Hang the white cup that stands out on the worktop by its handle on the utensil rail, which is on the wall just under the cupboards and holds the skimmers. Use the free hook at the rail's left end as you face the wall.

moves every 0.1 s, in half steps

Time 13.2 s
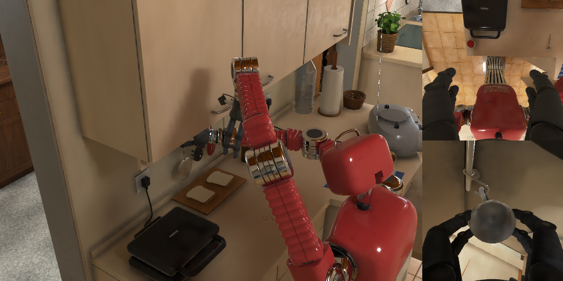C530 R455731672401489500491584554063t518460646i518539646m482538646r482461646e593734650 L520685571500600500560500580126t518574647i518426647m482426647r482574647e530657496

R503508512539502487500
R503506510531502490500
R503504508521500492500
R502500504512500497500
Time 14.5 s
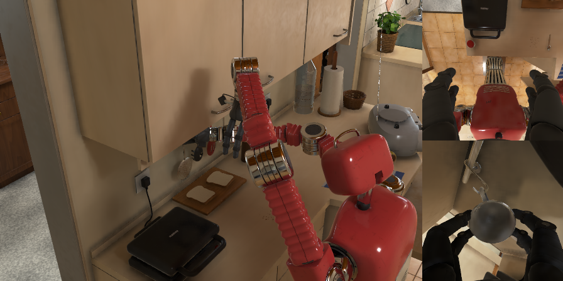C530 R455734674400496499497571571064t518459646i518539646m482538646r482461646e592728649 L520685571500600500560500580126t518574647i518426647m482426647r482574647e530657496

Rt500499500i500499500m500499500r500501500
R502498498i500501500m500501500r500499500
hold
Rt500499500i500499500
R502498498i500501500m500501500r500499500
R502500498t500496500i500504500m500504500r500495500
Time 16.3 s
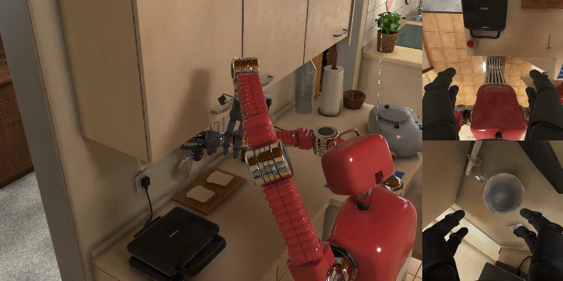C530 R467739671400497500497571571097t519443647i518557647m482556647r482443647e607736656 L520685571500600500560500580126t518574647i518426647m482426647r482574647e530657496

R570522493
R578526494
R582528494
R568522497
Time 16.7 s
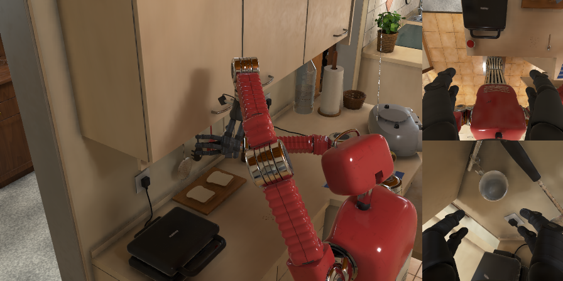C530 R483745670400497500497570571097t519443647i518557647m482556647r482443647e624746660 L520685571500600500560500580126t518574647i518426647m482426647r482574647e530657496

R548514496
R526508496
hold
hold
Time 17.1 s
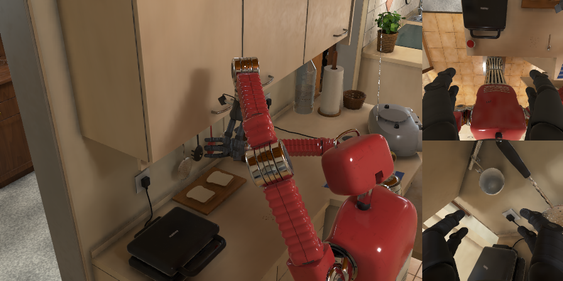C530 R490748669400496499497570571097t519443647i518557647m482556647r482443647e630748660 L520685571500600500560500580126t518574647i518426647m482426647r482574647e530657496

hold
hold
hold
hold
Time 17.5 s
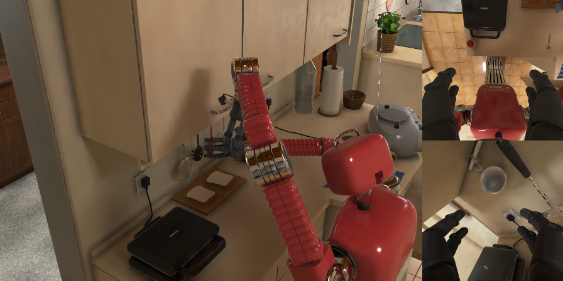C530 R490748669400496499497570571097t519443647i518557647m482556647r482443647e630748660 L520685571500600500560500580126t518574647i518426647m482426647r482574647e530657496

hold
hold
hold
hold
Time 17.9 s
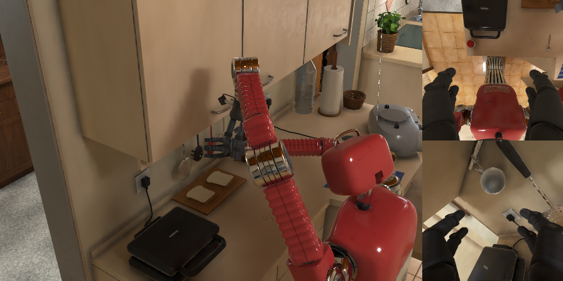C530 R490748669400496499497571571097t519443647i518557647m482556647r482443647e630748660 L520685571500600500560500580126t518574647i518426647m482426647r482574647e530657496

hold
hold
hold
hold
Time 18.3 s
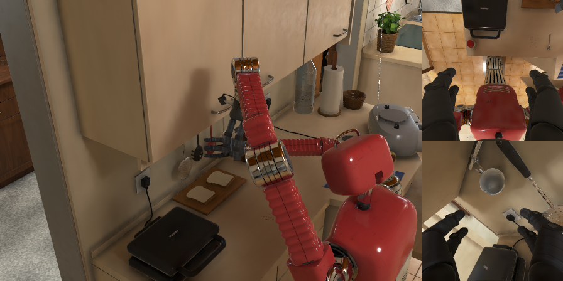C530 R490748669400496499497571571097t519443647i518557647m482556647r482443647e630748660 L520685571500600500560500580126t518574647i518426647m482426647r482574647e530657496

hold
hold
hold
hold
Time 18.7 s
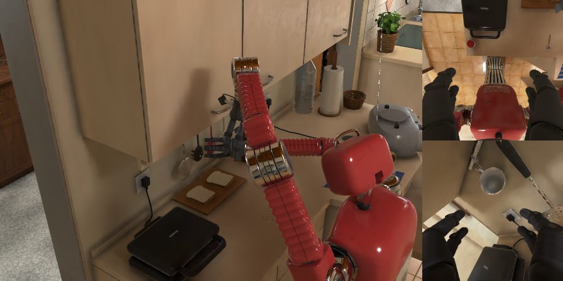C530 R490748669400496499497571571097t519443647i518557647m482556647r482443647e630748660 L520685571500600500560500580126t518574647i518426647m482426647r482574647e530657496

hold
hold
hold
hold
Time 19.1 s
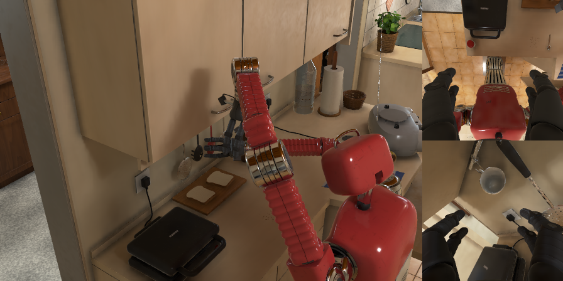C530 R490748669400496499497571571097t519443647i518557647m482556647r482443647e630748660 L520685571500600500560500580126t518574647i518426647m482426647r482574647e530657496

hold
hold
hold
hold
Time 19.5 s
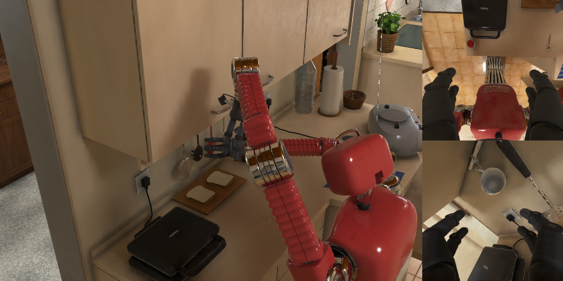C530 R490748669400496499497571571097t519443647i518557647m482556647r482443647e630748660 L520685571500600500560500580126t518574647i518426647m482426647r482574647e530657496

hold
hold
hold
hold
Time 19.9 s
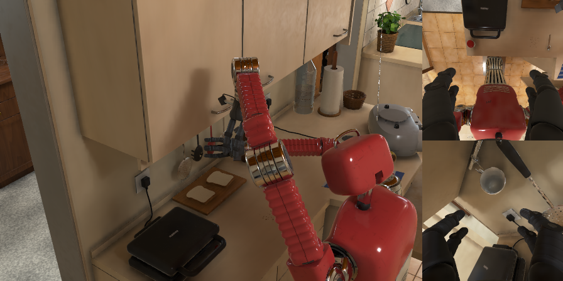C530 R490748669400496499497571571097t519443647i518557647m482556647r482443647e630748660 L520685571500600500560500580126t518574647i518426647m482426647r482574647e530657496

hold
hold
hold
hold
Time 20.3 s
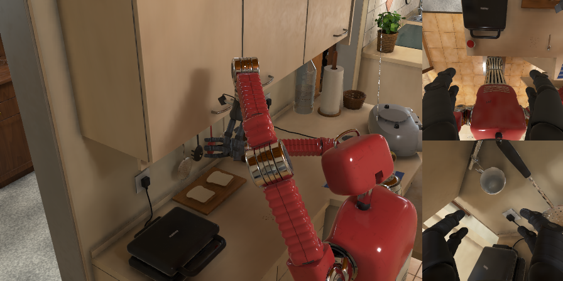C530 R490748669400496499497571571097t519443647i518557647m482556647r482443647e630748660 L520685571500600500560500580126t518574647i518426647m482426647r482574647e530657496

done
